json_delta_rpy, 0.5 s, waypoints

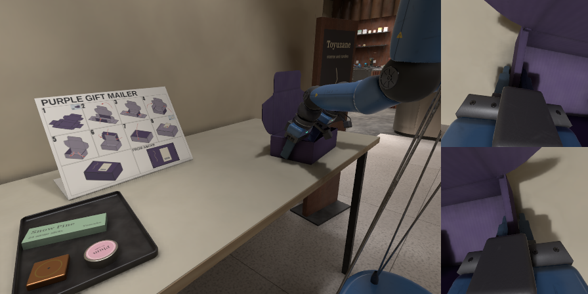R 468 -197 24, 45 3 -89, 7 -100 1, 22. L 450 39 23, 40 2 -92, 6 -100 1, 24. Base. Camera -6 816 335, 69 -66 -31, -70 -71 -3

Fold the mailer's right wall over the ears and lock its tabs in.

{"right": {"position": {"x": -2.7, "y": 0.2, "z": -9.9}, "rotation": {"roll": 0.0, "pitch": 2.6, "yaw": 0.1}, "grip": 0.26}, "left": {"position": {"x": 1.6, "y": 0.2, "z": -6.8}, "rotation": {"roll": 0.4, "pitch": -0.6, "yaw": 0.3}}}
